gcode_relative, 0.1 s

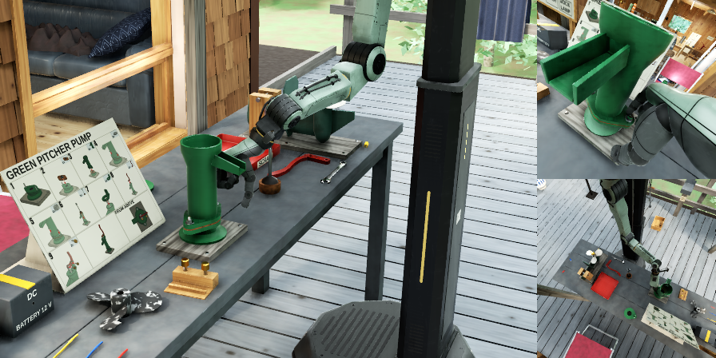R 304 487 875, -4 24 -97, 99 16 0, 48, tips 20 12 147, 21 105 149, 8 53 89, -13 48 79. Base. Camera -606 2273 1761, 38 -84 -38, -91 -41 1

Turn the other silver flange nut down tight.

G91 G1 X-1.2 Y-3.1 Z0.3 A0.0 B0.0 C0.0 S44.8
